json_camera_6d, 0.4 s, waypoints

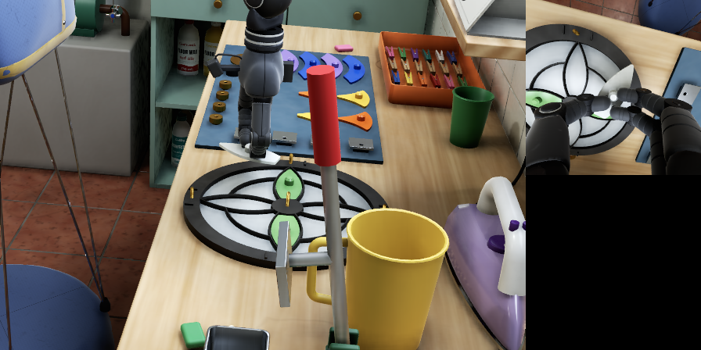R -13 -43 1416, -8 88 47, -8 -47 88, 3, tips 0 -16 159, 15 15 161, -15 6 158. Base. Camera 1522, 7 -89 -46
{"arm": {"position": [-0.013, -0.043, 1.416], "rotation": [-0.994, -0.027, -0.109, -0.084, -0.474, 0.876], "gripper": 0.003, "thumb": [0.000, -0.016, 0.159], "index": [0.015, 0.015, 0.161], "middle": [-0.015, 0.006, 0.158]}, "base": [0.000, 0.000, 0.000]}

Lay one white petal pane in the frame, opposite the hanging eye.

{"arm": {"position": [-0.029, 0.011, 1.359], "rotation": [-0.912, 0.125, -0.390, -0.403, -0.451, 0.797], "gripper": 0.000, "thumb": [0.000, -0.009, 0.155], "index": [0.015, 0.007, 0.157], "middle": [-0.015, 0.005, 0.158]}, "base": [0.000, 0.000, 0.000]}
